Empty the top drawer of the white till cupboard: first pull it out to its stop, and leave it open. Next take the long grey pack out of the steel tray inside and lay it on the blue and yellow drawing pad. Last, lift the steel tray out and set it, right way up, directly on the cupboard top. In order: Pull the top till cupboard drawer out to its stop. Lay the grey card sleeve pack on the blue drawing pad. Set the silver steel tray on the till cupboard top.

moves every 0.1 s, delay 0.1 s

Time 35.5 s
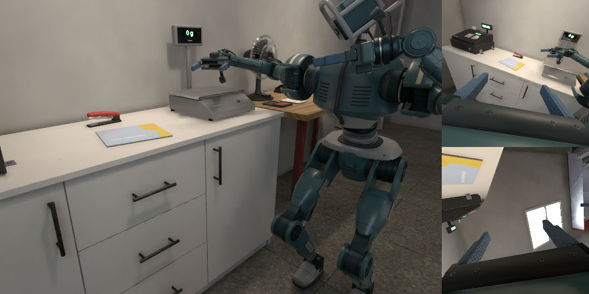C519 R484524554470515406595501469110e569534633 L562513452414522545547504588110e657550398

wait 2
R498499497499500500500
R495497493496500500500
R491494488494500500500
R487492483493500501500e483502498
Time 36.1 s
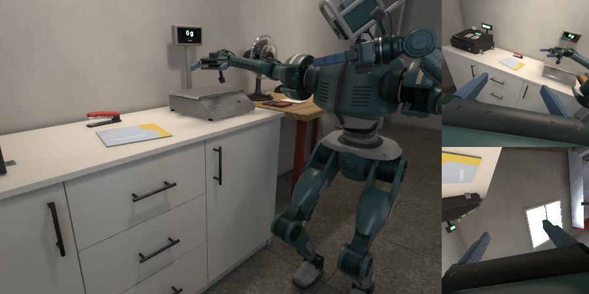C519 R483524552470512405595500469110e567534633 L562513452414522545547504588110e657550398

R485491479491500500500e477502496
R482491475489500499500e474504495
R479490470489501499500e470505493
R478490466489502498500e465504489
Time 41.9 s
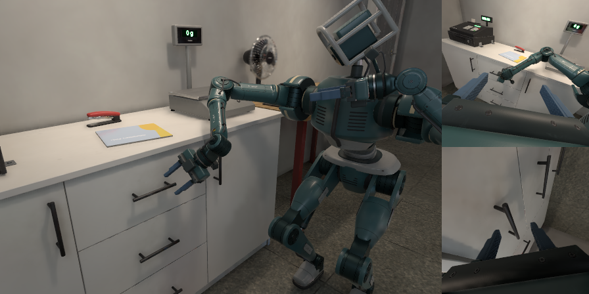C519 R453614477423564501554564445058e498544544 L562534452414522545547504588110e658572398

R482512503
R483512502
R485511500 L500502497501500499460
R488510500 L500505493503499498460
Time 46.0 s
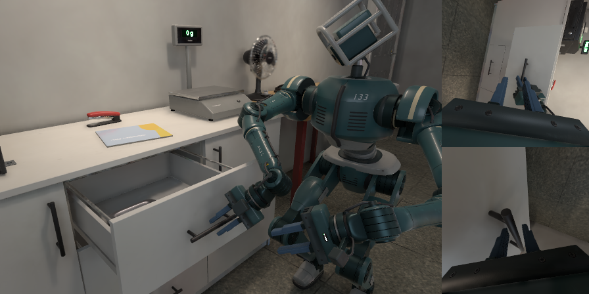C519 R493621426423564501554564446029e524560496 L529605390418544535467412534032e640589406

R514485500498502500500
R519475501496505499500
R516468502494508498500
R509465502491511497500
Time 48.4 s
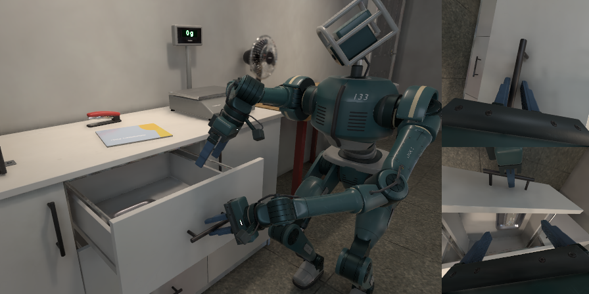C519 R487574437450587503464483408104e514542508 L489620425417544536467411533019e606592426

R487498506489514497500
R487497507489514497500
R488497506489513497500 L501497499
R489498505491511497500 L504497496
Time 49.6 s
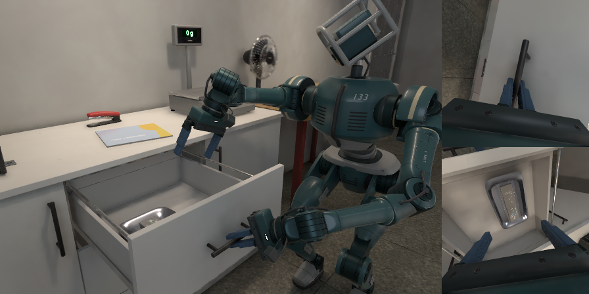C519 R478573441457590495434465434104e508544516 L505621409418544535467412533012e618594417

L517499480
L513499485
L508499490
hold
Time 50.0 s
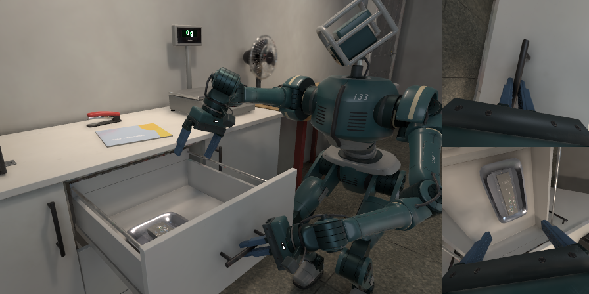C519 R478573441457590495434465433104e508544516 L512621402418544535467412533012e625594414

L500499497
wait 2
L500499497
L501499496
L503499495
L504499494
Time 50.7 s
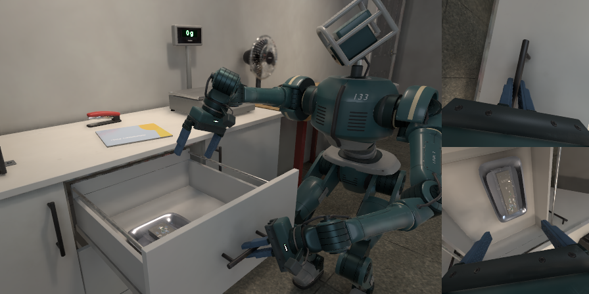C519 R478573441457590495434465433104e508544516 L513621401418544535467412533012e625594414

L504499494
L503499494
L503499494
L503499494
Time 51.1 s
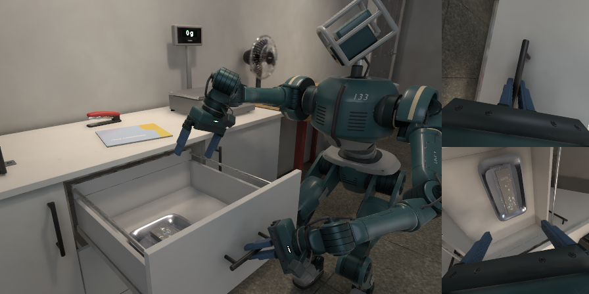C519 R478573441457590495434465433104e508544516 L514621400418544535467412533012e626594413

L503499494
L503499494
L504499494
L504499493
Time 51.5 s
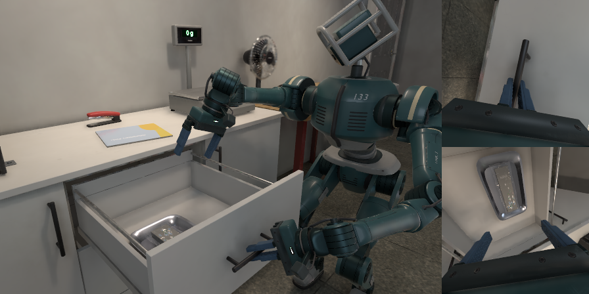C519 R478573441457590495434465433104e508544516 L515621399418544535467412533012e627594413

L505499492
L507499491
L500499499500500500500
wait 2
L500499499
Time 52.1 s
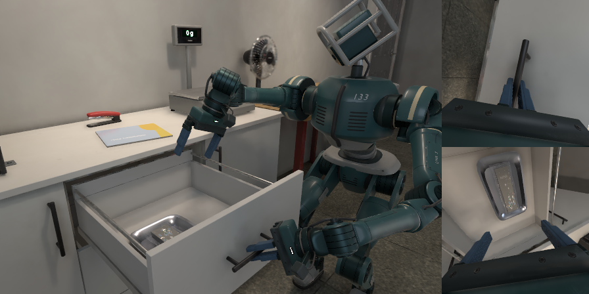C519 R478573441457590495434465433104e508544516 L515621399418544535467412533012e627594413

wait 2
L499499498500500500517
hold
L500501500500500500500
hold
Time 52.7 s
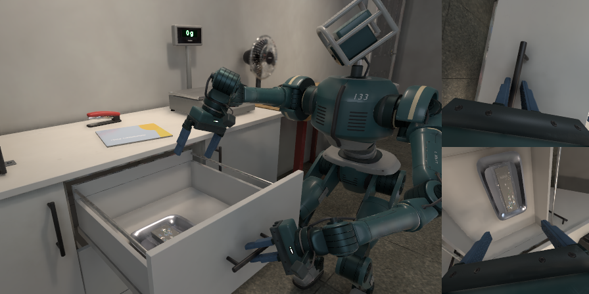C519 R478573441457590495434465433104e508544516 L515620398417544535467412533026e627594413

R499504499 L504500499
R498510498499500500500 L509497496
R496520495 L516493493
R494530493498499499500 L524488491
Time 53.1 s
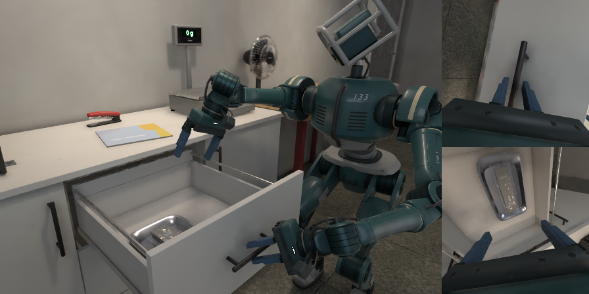C519 R478575441457590494434465434104e508545516 L516619397417544535467412533029e629594412

R493539491497499499500 L532485490
R490545490496499499500 L540483491
R489549488496499499500 L542483493
R490551488496499499500 L538486496
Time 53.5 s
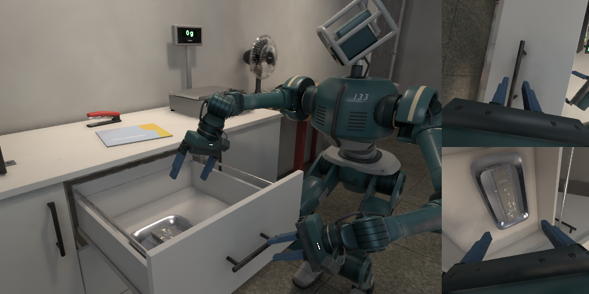C519 R474591437459591490434463434104e507554516 L530613394417544535467412534029e643593407

R491548489496499499500 L530489499
R491542490496499500500 L521492500
R493533492497499500500 L512496500
R495523495e505508496
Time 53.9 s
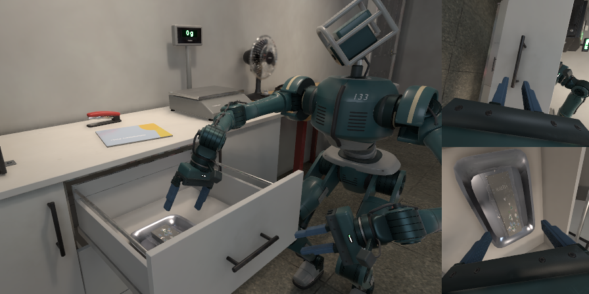C519 R470612432460590485435460436104e509564514 L544608393417544535467412534029e656591405

R497513496499500500500e503501497
Re501499499 L500500500
hold
L500499500
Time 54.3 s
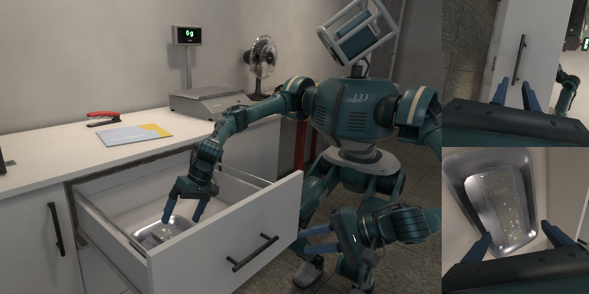C519 R468619430460590483435459436104e511566512 L545608393418544535467412534029e657591405

hold
R500503500
R499509500
R499516499
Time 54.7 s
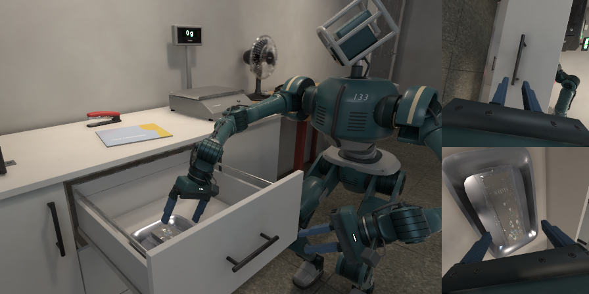C519 R468619430460590483435459436104e511566512 L545608393418544535467412534029e657591405

R498523498
R501525500500500499500
R506521505501500498500
R511514511502499497500
